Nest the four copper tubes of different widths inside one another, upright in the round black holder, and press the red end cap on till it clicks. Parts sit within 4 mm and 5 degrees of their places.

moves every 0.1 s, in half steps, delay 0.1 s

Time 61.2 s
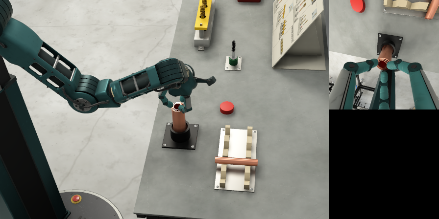C545 R486785542489598517449509415030t500474652i516509647m478513652e421752524

hold
Rt500499500i504502502
hold
Ri502501501
hold
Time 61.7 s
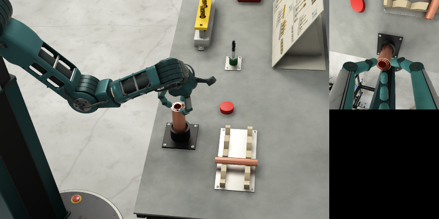C545 R486785542489598517449509415038t500473652i523513652m476514653e421752524

R500492500
R501484498498498499500t500501500m501499500
R507486488494492493500
R512496477489484485500
R516506468485480479500
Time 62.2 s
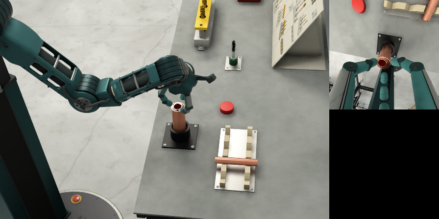C545 R487783540492599513452508412037t500473652i524514652m477513653e422752523

R519512465484478476500
R522516464484476476500m499500500
R522520464484476476500
R519526465482476475500
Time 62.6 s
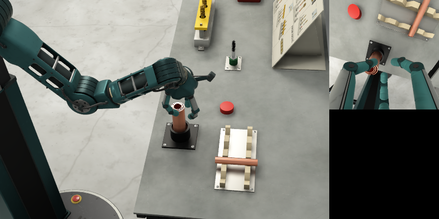C545 R492785532509600502469504405037t500474652i524514652m477513653e420753522

R520528467482478475500
R520530469484478476500
R518532473484476476500
R517534475482476475500
